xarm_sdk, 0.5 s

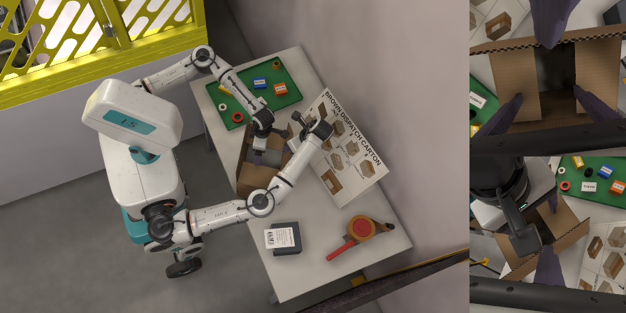R 549 -60 288, -24 26 -94, 95 28 -17, 0. L 470 5 202, 0 0 -100, -50 -87 0, 112. Base. Camera 180 -571 1664, 12 37 -92, 94 -33 -1
right.set_servo_cartesian([548.8, -60.4, 288.0, -169.7, -18.0, 103.1])
right.set_gripper_position(0)
left.set_servo_cartesian([469.8, 5.4, 201.7, -180.0, 0.0, -30.1])
left.set_gripper_position(747)
base.move(0.0, 0.0, 0.0)

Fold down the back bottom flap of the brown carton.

right.set_servo_cartesian([510.5, -31.2, 247.2, -164.7, -26.5, 101.1])
left.set_servo_cartesian([470.5, 4.8, 200.0, -180.2, 0.1, -30.2])
base.move(-0.2, 0.0, 0.0)
